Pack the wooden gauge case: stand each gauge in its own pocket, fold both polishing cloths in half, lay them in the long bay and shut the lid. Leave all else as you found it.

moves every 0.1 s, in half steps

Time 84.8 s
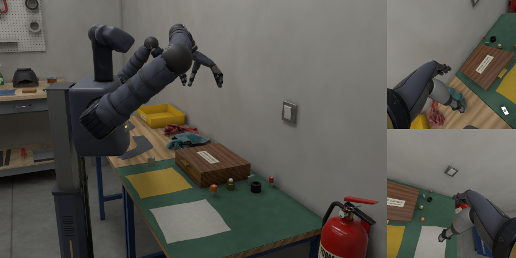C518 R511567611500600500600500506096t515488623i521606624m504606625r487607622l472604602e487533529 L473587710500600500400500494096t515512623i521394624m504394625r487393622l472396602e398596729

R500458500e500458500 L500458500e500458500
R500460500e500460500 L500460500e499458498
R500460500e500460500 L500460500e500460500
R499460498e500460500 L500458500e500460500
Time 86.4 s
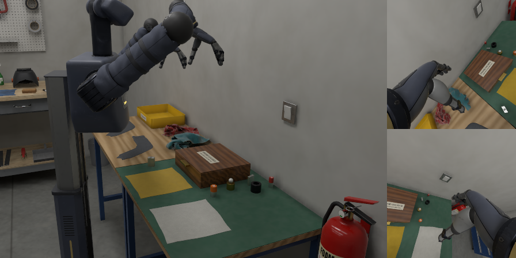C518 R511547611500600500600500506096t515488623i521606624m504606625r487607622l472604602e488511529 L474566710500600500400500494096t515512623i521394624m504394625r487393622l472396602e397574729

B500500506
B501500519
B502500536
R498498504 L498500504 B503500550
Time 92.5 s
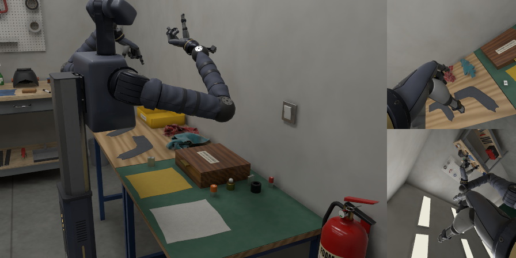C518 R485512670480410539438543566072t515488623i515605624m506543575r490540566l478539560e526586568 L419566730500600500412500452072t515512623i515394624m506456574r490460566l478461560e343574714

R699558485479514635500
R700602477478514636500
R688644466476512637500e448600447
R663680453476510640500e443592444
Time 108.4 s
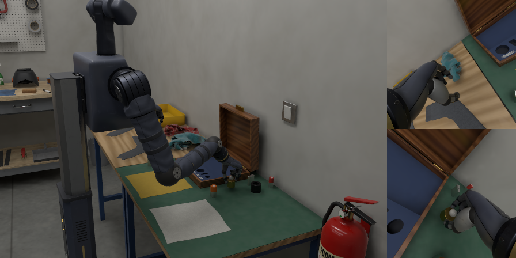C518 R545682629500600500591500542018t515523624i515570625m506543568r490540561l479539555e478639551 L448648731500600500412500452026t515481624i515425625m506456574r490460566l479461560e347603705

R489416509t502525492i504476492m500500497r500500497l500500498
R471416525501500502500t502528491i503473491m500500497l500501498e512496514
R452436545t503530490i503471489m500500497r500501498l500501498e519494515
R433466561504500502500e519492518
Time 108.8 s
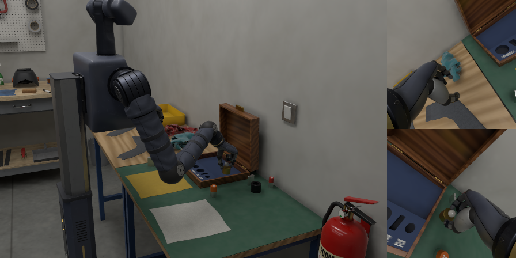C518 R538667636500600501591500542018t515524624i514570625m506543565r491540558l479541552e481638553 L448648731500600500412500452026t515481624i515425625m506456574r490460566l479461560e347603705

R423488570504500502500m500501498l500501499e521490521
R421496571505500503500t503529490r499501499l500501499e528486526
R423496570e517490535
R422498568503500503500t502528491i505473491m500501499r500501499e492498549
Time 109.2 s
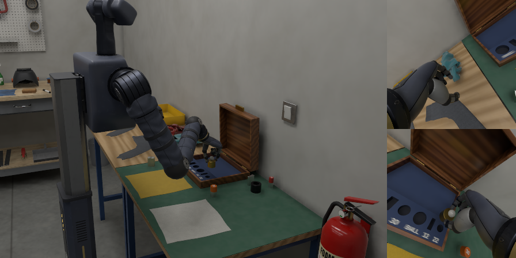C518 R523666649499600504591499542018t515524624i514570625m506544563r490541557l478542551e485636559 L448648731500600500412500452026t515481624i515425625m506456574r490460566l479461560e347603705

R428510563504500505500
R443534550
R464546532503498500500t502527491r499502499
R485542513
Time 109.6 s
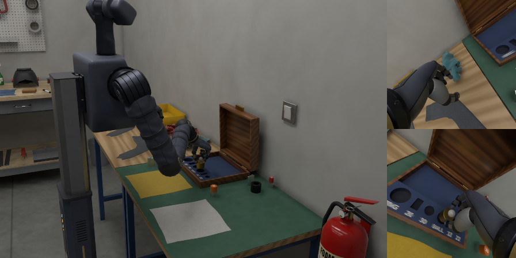C518 R510674661498600506590500543019t514524624i517570625m506545562r490543556l478542551e479638567 L448648731500600500412500452026t515481624i515425625m506456574r490460566l479461560e347603705

R498528501t503528491
R500512497
hold
hold
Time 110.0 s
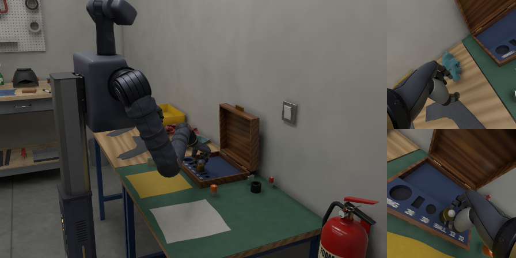C518 R510677660497600506590500543019t514524624i517570625m506545562r490543556l478542551e478638567 L448648731500600500412500452026t515481624i515425625m506456574r490460566l479461560e347603705

Rt504528490
R503496497
R505496496504500502500
R503498495506500500500i503471490
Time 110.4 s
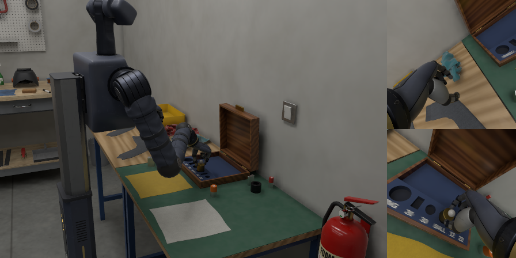C518 R511676660497600507590500543018t515524624i517570625m506545562r490543556l478542551e478638566 L448648731500600500412500452026t515481624i515425625m506456574r490460566l479461560e347603705

R502504496
R500508497t504529490
R500508497
R502508496
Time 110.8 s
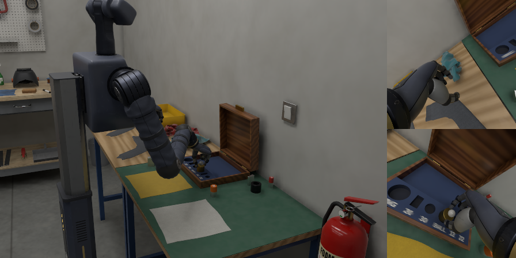C518 R511678659497600509590499543019t514524624i518570625m506545562r490543556l478542551e478639565 L448648731500600500412500452026t515481624i515425625m506456574r490460566l479461560e347603705

R503506497
R502504499t506529490
R500504500495502497500
R497508503492500497500
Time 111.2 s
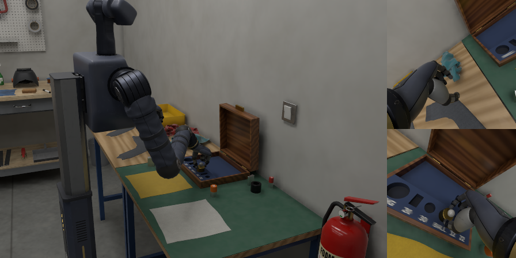C518 R511679659498600506591499542019t517524624i518570625m506545562r490543556l478542551e478639565 L448648731500600500412500452026t515481624i515425625m506456574r490460566l479461560e347603705

R497510505492500497500
R498510504493500495500
R500510503
R500508500500500500500
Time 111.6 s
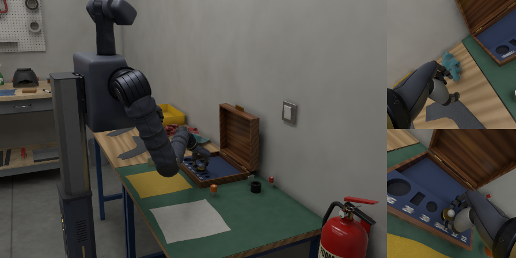C518 R511682660501600502590498543019t517523624i518569625m506545562r490543556l478542551e477638567 L448648731500600500412500452026t515481624i515425625m506456574r490460566l479461560e347603705

Ri501473490
hold
hold
Rt503528491i504475491
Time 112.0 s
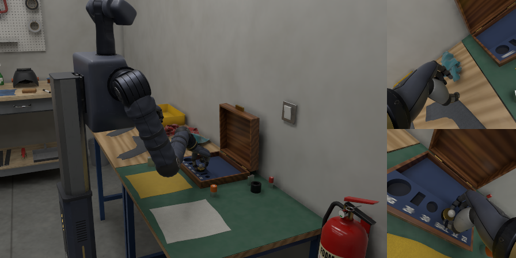C518 R511682660500600503590499543019t517523624i514569625m506545562r490543556l478542551e477638568 L448648731500600500412500452026t515481624i515425625m506456574r490460566l479461560e347603705

R500506497t502515497i502487497
Rt499500500i501500500
Rt500498500i500501500
Rt500497500i500502500
Rt500497500i500503500
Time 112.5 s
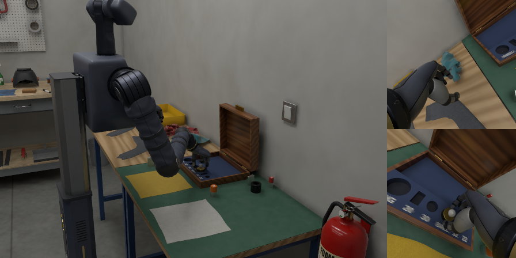C518 R511682660500600503591499543023t517521624i515572625m506545562r490543556l478542551e477638567 L448648731500600500412500452026t515481624i515425625m506456574r490460566l479461560e347603705

Rt499494500i500506500m500499503r500499502l500499501
Rt498494500i500505500m500499506r501496503l501497503
Rt498495500r500499505l501498505
Rt498497500m500500506r500499503l500499503
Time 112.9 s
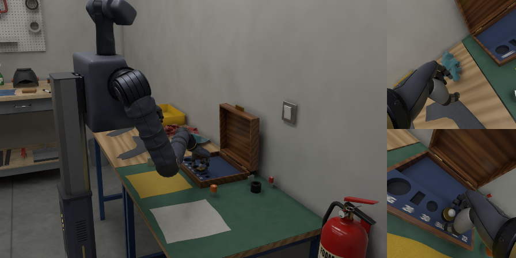C518 R511683660500600503591499542030t516515624i515577625m506544568r490541560l479539555e477638567 L448648731500600500412500452026t515481624i515425625m506456574r490460566l479461560e347603705

Rt498498500m500500506r500501505l500500502
R500492500l500500502
R500476500t498499500
R506452498t500494500i501507500m500500501r500500502l501500502e517494498
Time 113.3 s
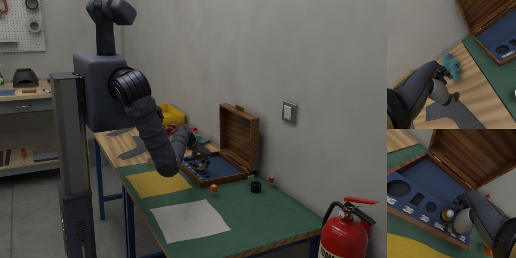C518 R511679660500600503591499542032t514514624i515578625m506544573r490541564l478539557e477638567 L448648731500600500412500452026t515481624i515425625m506456574r490460566l479461560e347603705

R516426491501498502500t500495500i500507500e530490495
R540430479504494505500t501496500l500500502
R568460459508488506500r500499501l500500502
R589488447509486508500
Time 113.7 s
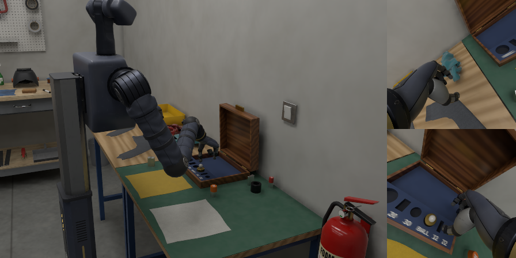C518 R521668654497600506588500548040t515509624i515584625m506544574r490541566l478539559e485636562 L448648731500600500412500452026t515481624i515425625m506456574r490460566l479461560e347603705

R598500441511486509500
R597502444512484508500
R596502446512484508500
R596502446512486508500e548464445
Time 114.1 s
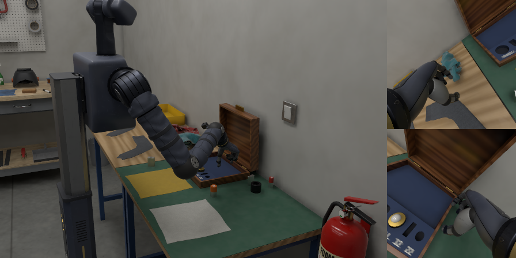C518 R542668642489598514582501558040t515509624i515584625m506544574r490540566l479539560e494631549 L448648731500600500412500452026t515481624i515425625m506456574r490460566l479461560e347603705

R597504444512486508500e547460454
R597504444514484509500e542462466
R597502444514486509500
R595504444512486508500
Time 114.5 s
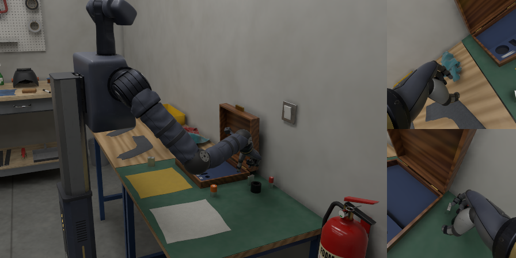C518 R563669631481596521575501566040t515509624i515584625m506544574r490540566l479539560e504623541 L448648731500600500412500452026t515481624i515425625m506456574r490460566l479461560e347603705

R590510448511486506500
R566518463508490506500
R531528484
R505528496
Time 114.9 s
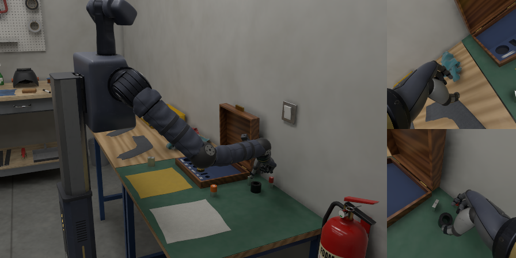C518 R574673624476594524571500571040t515509624i515584625m506544574r490540566l479539560e509618544 L448648731500600500412500452026t515481624i515425625m506456574r490460566l479461560e347603705

R497516500
hold
hold
hold
R500512500
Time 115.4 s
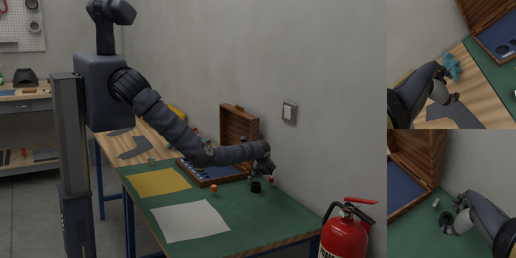C518 R574675624476594524571500571040t515509624i515584625m506544574r490540566l479539560e508619545 L448648731500600500412500452026t515481624i515425625m506456574r490460566l479461560e347603705

R499526498
R497538500
R500542500
R500538500
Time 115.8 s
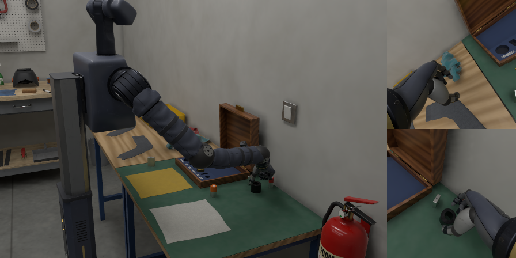C518 R573681624476594524571500571040t515509624i515584625m506544574r490540566l479539560e507620548 L448648731500600500412500452026t515481624i515425625m506456574r490460566l479461560e347603705

R500528500
R500516500
hold
R500500500
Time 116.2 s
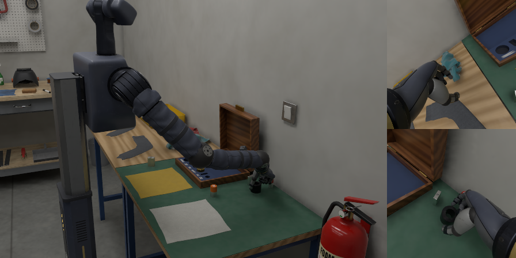C518 R574686624476594524571500571040t515509624i515584625m506544574r490540566l479539560e507621550 L448648731500600500412500452026t515481624i515425625m506456574r490460566l479461560e347603705

Rt500505500i500495500
Rt500513500i500488500
Ri500488500
Rt500503500i501497500
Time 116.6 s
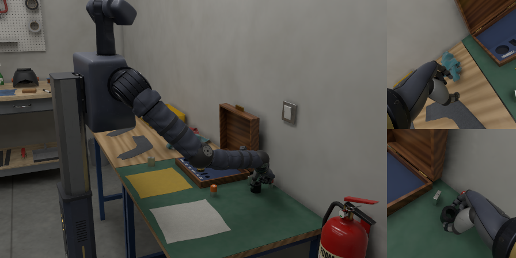C518 R574686624476594524571500571028t515517624i514576625m506544574r490540566l479539560e507621550 L448648731500600500412500452026t515481624i515425625m506456574r490460566l479461560e347603705

Rt501512498i502488498m500500498r500500498l500500498
Rt502524494i503477494m500500497r500500497l501500497
R500498500t502530492i503470491m500500497r500500497
R500486500m500500497r500500497l501501497
R500470500t502531491i504469490m500500497r500500497
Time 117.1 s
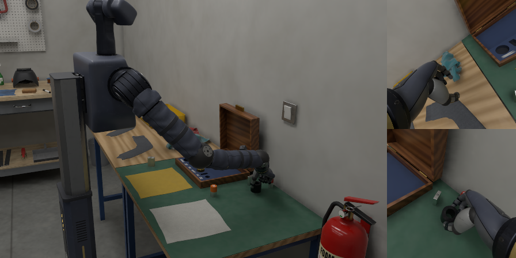C518 R573685624476594524571500570026t514519624i514575625m506544570r490540562l479540556e507621549 L448648731500600500412500452026t515481624i515425625m506456574r490460566l479461560e347603705

R501444502t503531491i505469491m500500497r500500497l500500498
R497422503m500500497r500500497l500500498
R482412516502498499500t503529492i505471492m500500497l500500498
R462422533501496502500t503527493i505472493m500500497r500501497l500501498
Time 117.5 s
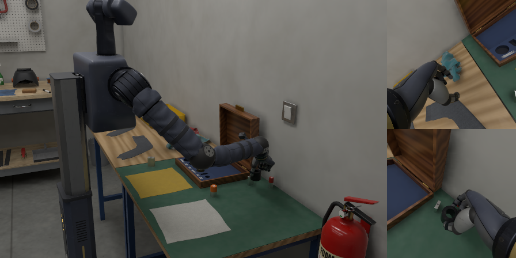C518 R571669626476594524570499571026t514519624i514575625m506544566r490540559l479540553e508619543 L448648731500600500412500452026t515481624i515425625m506456574r490460566l479461560e347603705

R440452553501496502500t503525494i504474494m500500497l500501498
R426480567501496502500t503524494i503476494
R419496571501494502500t503523495i502477494m500501498r499501499l500501499
R421496571501494502500t503521496i503478495l500501499
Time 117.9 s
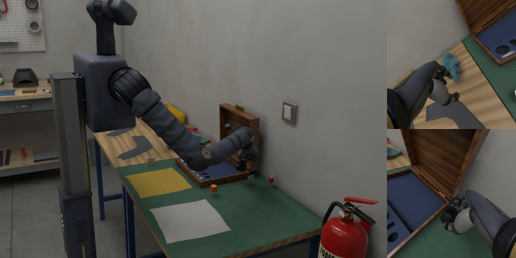C518 R555665640475594524568500573026t514518624i515575625m506545563r490541557l478541551e505622545 L448648731500600500412500452026t515481624i515425625m506456574r490460566l479461560e347603705

R420498570501494502500t503520496i503479495r500501499
R420498570503494503500t503520496i503480495r500502499
R420496570501494502500e483514536
R420496570501494502500t503522495i502478495e485514540
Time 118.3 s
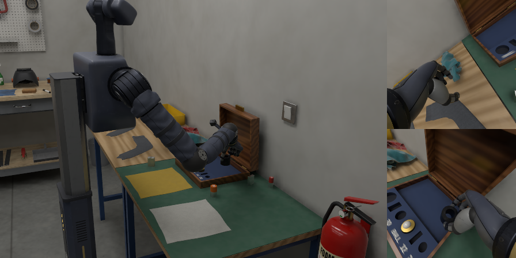C518 R540665654473593523565500576027t514518624i516575625m506545563r490543556l478542551e501626552 L448648731500600500412500452026t515481624i515425625m506456574r490460566l479461560e347603705

R420496570501494502500t504524494i502477494e480514544
R420496570501496502500t504525494i502476494e475514548
R421494571501496502500e475512551
R420498570501494502500e474512552
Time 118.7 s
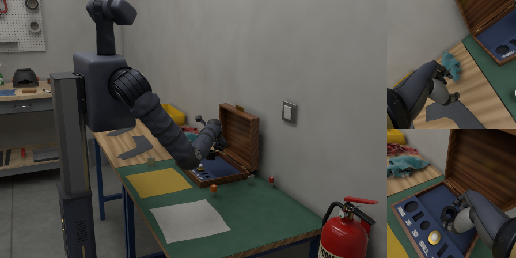C518 R521665671470593523562500579027t515518624i514575625m506545563r490543556l478542551e497629563 L448648731500600500412500452026t515481624i515425625m506456574r490460566l479461560e347603705

R420498570501494502500e472510553
R420496570501496502500e469506556
R420496570501496502500t503524494i504477494
R423500567501494502500
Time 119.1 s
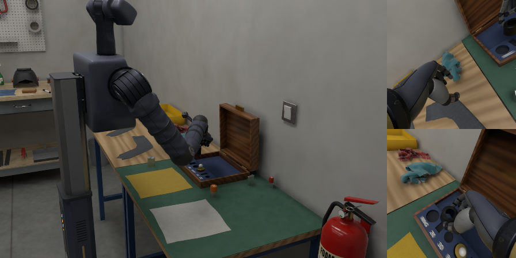C518 R504665686468592523559500581027t515518624i515575625m506545563r490543556l478542551e490630575 L448648731500600500412500452026t515481624i515425625m506456574r490460566l479461560e347603705

R437520555e476498545
R453542541502498499500e491494529
R477548520502498499500t503525494i503475493e508490512
R493536504e515490502
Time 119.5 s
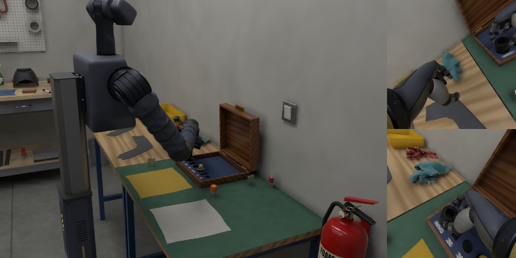C518 R495673694468592522557500582027t515518624i515575625m506545563r490543556l478542551e487629582 L448648731500600500412500452026t515481624i515425625m506456574r490460566l479461560e347603705

R503518497e513494497
Re506498498
hold
hold
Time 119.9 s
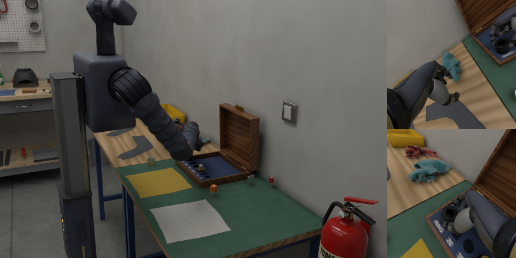C518 R495675693468592523557500582027t515518624i515575625m506545563r490543556l478542551e489628582 L448648731500600500412500452026t515481624i515425625m506456574r490460566l479461560e347603705

hold
R502502496501500502500
R502506493503500503500
R502508493503500503500
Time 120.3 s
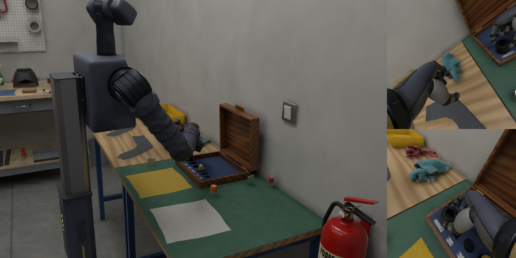C518 R495676693467591524557499582027t515518624i515575625m506545563r490543556l478542551e489629581 L448648731500600500412500452026t515481624i515425625m506456574r490460566l479461560e347603705

R502504496
R503504497
R503502497
R502504499497500497500
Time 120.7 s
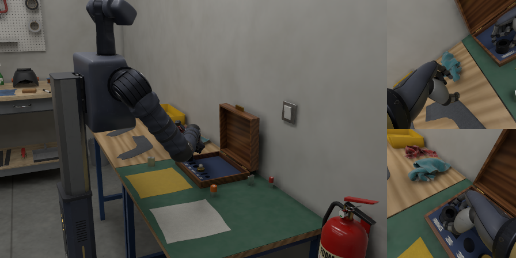C518 R496677692467591524557500582027t515518624i515575625m506545563r490543556l478542551e489629581 L448648731500600500412500452026t515481624i515425625m506456574r490460566l479461560e347603705

R497506500496500495500
R496508501498500494500e501496507
R496510501498500494500e505494506
R498510501e508494506
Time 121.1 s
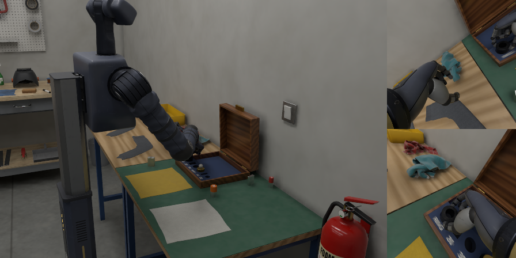C518 R495680693470593521557499582027t515518624i515575625m506545563r490543556l478542551e489628582 L448648731500600500412500452026t515481624i515425625m506456574r490460566l479461560e347603705

R500512500499500498500e507494505
Re505496503
R500500500
hold
